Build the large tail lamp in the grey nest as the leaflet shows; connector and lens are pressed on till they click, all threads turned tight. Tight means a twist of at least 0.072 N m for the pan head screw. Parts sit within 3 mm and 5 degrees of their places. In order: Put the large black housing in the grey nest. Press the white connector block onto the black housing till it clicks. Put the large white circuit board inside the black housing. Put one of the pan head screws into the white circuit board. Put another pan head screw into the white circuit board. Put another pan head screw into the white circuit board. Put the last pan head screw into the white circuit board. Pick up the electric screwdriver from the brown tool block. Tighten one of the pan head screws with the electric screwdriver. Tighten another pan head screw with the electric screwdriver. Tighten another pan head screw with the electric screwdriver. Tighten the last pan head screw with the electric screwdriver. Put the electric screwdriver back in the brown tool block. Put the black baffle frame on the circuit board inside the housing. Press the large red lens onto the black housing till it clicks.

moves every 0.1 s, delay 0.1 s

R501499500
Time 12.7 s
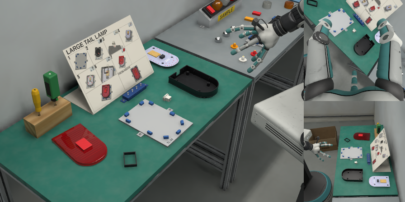C538 R594703597429568518552533579158t500410647i585472647m553573647r447573647l415472647e644583521

B503500500
B511500500
B522499500
B532499500
B540498500
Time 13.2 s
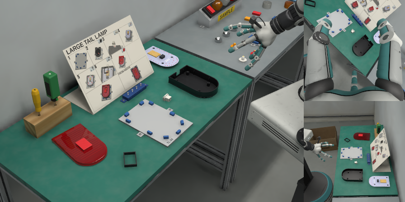C538 R590702604429568519552533579158t500410647i585472647m553573647r447573647l415472647e640583528

B546498500
B549498500
B550499501
B549499501
B545498500
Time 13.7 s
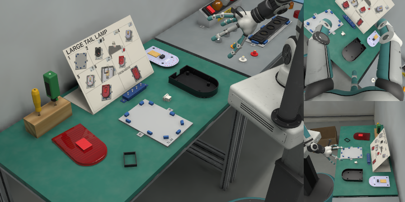C538 R577703625429568518552533579158t500410647i585472647m553573647r447573647l415472647e629583546

B539498500
B530499500
R502499498 B520500500
B510500500
hold
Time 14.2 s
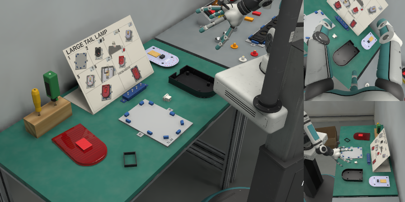C538 R568703640429568518552533579158t500410647i585472647m553573647r447573647l415472647e619582562

hold
hold
hold
hold
Ri503499499l497499499
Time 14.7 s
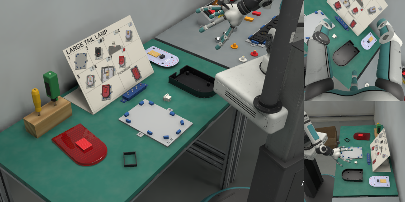C538 R568703639429568518552533579158t500410647i585472647m553573647r447573647l415472647e619583563

Ri511497495l489497495
Ri514496493l486496493
Ri522493486l478493486
hold
Ri514495489l486495489
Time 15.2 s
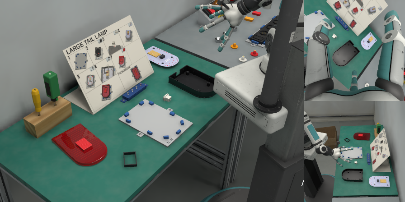C538 R568703639429568518552533579158t500410647i603467637m553573647r447573647l397467637e619583563

Ri506498494l494498494
hold
Ri502499498l498499498
R501506498497499498500i502499498l498499498
R500516496493499494500
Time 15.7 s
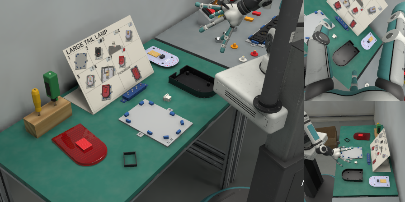C538 R568703639429568518552533579158t500410647i610464632m553573647r447573647l390464632e619583563

R500524496490498491500i503499497l497499497
R500529495488498489500
R501533496488498486500
R502535497489498484500
R503536499491499483500
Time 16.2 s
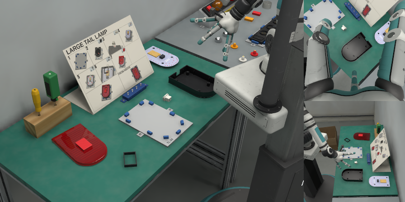C538 R568719636444583500556538573158t500410647i611464630m553573647r447573647l389464631e616585575

R503538500492499483500
R502538503494499482500
R501538506497499482500
R499537508500499484500
R497536509501499485500
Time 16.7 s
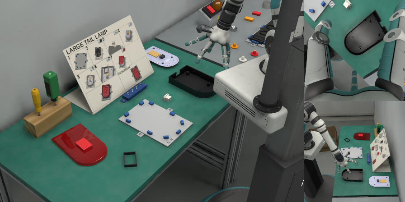C538 R570743639477597489566524571158t500410647i612464630m553573647r447573647l388464630e603594597

R495534509503499487500
R492532509505499489500
R490530509505499491500
R489527508505499493500
R489523506505498495500
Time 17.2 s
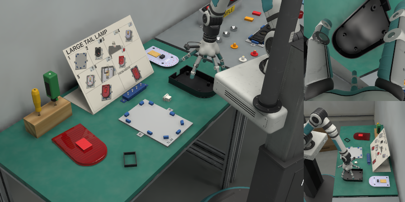C538 R565761644497600496568505574158t500410647i612464630m553573647r447573647l388464630e589606608

R490519505504498497500
R493512503503499499500
hold
R501500500
R502499500
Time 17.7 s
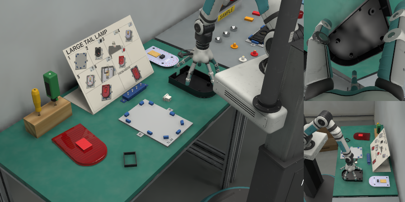C538 R562766646500600500566500575158t500410647i612464630m553573647r447573647l388464630e585611610

hold
hold
hold
R503498499
hold
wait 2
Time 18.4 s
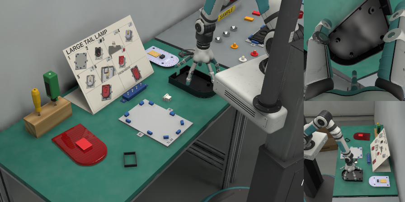C538 R563766646500600500566500575158t500410647i612464630m553573647r447573647l388464630e585610610

R501509499
R501519499
R501520500
R501515500
R501508499
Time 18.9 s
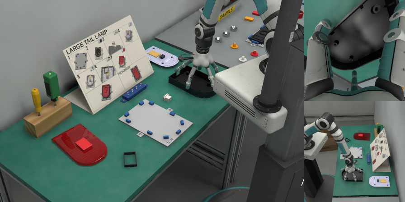C538 R562772646500600500566500575158t500410647i612464630m553573647r447573647l388464630e583615614

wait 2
Rt500502500i501500499m499499500r501499500l499500499
Rt500505500m497496500r503496500
Rt500505500
Rt500504500m497496500r503496500
Rt500499500m498497500r502497500
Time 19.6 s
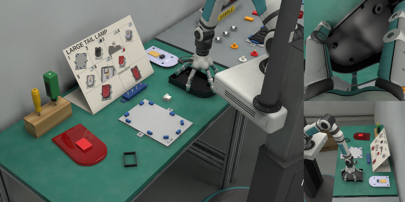C538 R562775646500600500566500575155t500414647i611464631m550569647r450569647l390464631e582617615

Rt500498500m501500500r502496500
Rr502497500
Rm501501500r502497500
Rt500507502m496495502r503497501
Rt500520504i499500500m489486504r509488503l501500500
Rt500532504i497501503m483477504r515479503l503501503
Rt500533503i494502505m483475503r517475503l506502505
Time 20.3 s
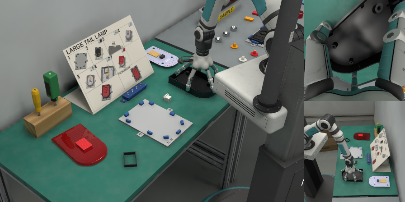C538 R562775646500600500566500575150t500415647i610464632m549567647r453565647l390464632e582617615

R501500500t500533502i494502504r516474502l506502504
Ri495502504m485475502l505502504
Ri494502504l506502504
Ri494502504r515473502l506502504
hold
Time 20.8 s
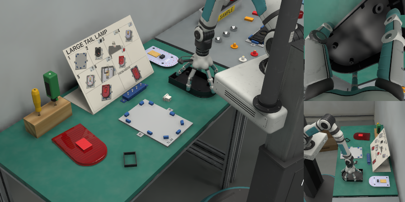C538 R562775646500600500566500575147t500417647i601467639m546567647r455565647l397467638e582617615

R501498499i495501503r514472502l507502504
R501490499i496501502m486474503
R499482497
R492476487500500500500i497501501r513472502
R484474475i497501501r512471502
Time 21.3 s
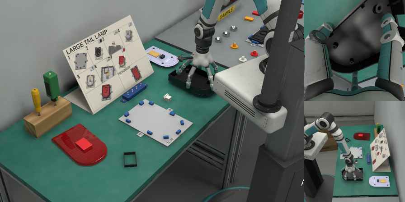C538 R562770644500600500566500575146t500417647i594469643m546567647r455565647l398467638e583614613

R476472464i496501502
R471473457500499500500
R467479453
R466487451500498500500
R466494450i499501500m487474503r511471502
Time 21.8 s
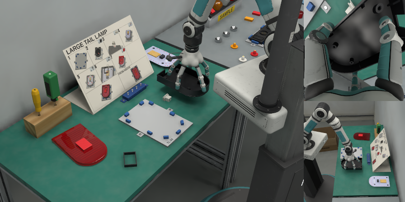C538 R546757623501600501565499576146t500417647i590470645m546567647r455565647l398467638e579603595

R466498450499499501500
R465501449499499501500
R465503449499499501500
R466508450499499501500r510470502
R468514453499498501500
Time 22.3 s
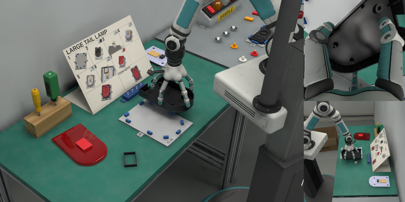C538 R527758595501600501564499577146t500417647i589471645m546566647r455565647l398467638e568603579

R473515460
R479514469
R488512481
R495509492m488474503
R499504498
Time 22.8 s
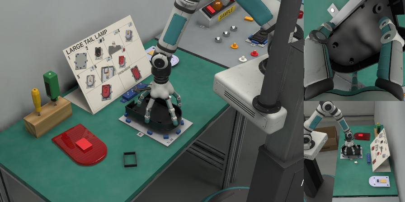C538 R515766579501600500562500578146t500417647i589471645m546566647r455565647l398467638e557610570

R501501500
Rm489474503r509470502
hold
R501499500
R501503500
R501507500501500500500
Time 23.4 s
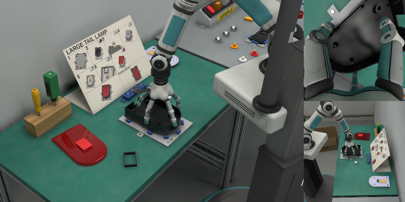C538 R515767579500600500562500578146t500417647i589471645m546566647r455565647l398467638e556611570

R501509500
R501509499m490475503
R502508499
R502506500r508470502
hold
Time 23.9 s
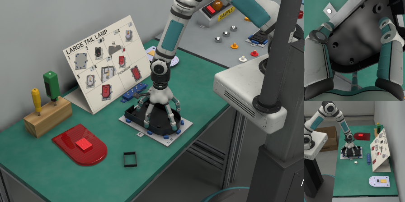C538 R515772579501600501563499578146t500417647i589471645m546566647r455565647l398467638e552615570

hold
R501500500t500524503m491483503r510480502l504502503
Rt500508502m498494502r502492502l502501501
Rt500499500m501500500r499500500l501500500
Rr499500500l501500500
Rm501500500r499500500l500500501
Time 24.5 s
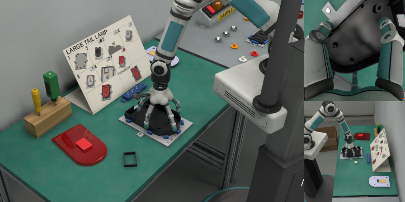C538 R515773579500600500563499578150t500414646i589471645m547568647r454566647l397466637e552615570

Rt500500501m500501500r499501500l501501501
Rt500498500i502499499m502502500r497503500l501500501
Rt500495500i509497495m504505500r494506500l499500499
Rt500496500i513496492m504504500l495498496
Ri517494489l494498495
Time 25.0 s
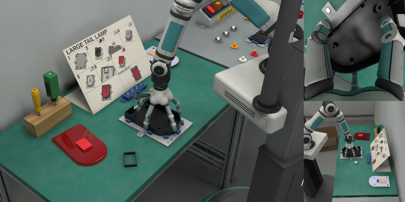C538 R515773579500600501562499578158t500409646i595469641m551573647r448572647l396466636e552615570

R501497499t500501501i514495490m501500500l492498493
R501490499t500501500i509497494m501500500l494498495
R501482500i505498496
R502478500i504499497
R501479500i503499497
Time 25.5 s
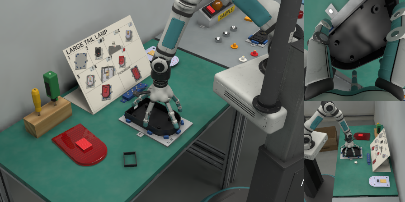C538 R515768579500600501562499578158t500410647i609464632m553573647r448573647l387463629e554613570

R501487500i503499498
hold
hold
hold
Ri499501501l501500501
Ri492503506l507502506
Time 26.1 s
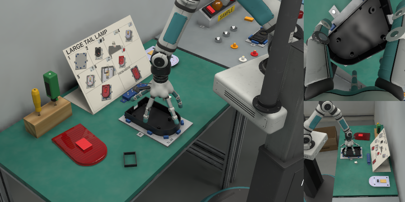C538 R515764579500600501562499578158t500410646i613463629m553573647r448573647l387463629e557609569

Ri483506512l517506512
Ri477507515l524508515
Ri480506512l521507512
hold
hold
